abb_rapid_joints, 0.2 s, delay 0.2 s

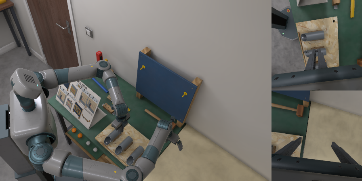R joints 87 36 -89 80 -107 75 15, 795 -254 1079, 34 -1 -94, 49 -85 19, 128. L joints 82 12 -93 103 -99 87 31, 525 -37 1004, 0 0 -100, 87 50 0, 10. Torso joints 836. Base. Camera 287 -787 2423, 25 58 -78, 94 -33 6
T_ROB_R: MoveAbsJ [87.1,35.5,-88.9,79.9,-107.2,75.2,15.1], vmax, fine, tool0;
T_ROB_R: g_MoveTo 128.0;
T_ROB_L: MoveAbsJ [81.8,12.4,-93.3,102.6,-99.1,87.1,30.5], vmax, fine, tool0;
T_ROB_L: g_MoveTo 9.5;
Set_torso [836.2];
Set_base [0.0,0.0,0.0];

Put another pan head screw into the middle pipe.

T_ROB_L: MoveAbsJ [76.2,2.1,-96.9,97.7,-105.0,84.6,37.0], vmax, fine, tool0;
T_ROB_L: g_MoveTo 0.4;
